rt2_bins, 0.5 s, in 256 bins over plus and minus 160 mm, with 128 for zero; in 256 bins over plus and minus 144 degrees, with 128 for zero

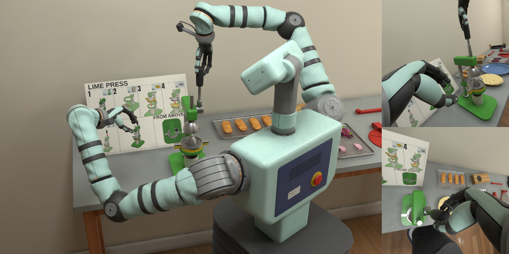R 447 -53 422, -14 44 -89, 29 -84 -46, 25, tips 12 20 104, 18 57 105, 3 59 105. L 461 224 299, -27 -58 -77, -61 72 -34, 27, tips 12 -19 104, 18 -59 105, 4 -59 105. Base. Camera -635 851 1103, 66 -52 -54, -62 -78 0

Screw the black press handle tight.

0 127 127 128 128 128 71 224 129 132 126 128 125 128 128 127 127 128 128 128 128 128 128 169 128 128 128 128 128 128 128 128 128 128 128 128
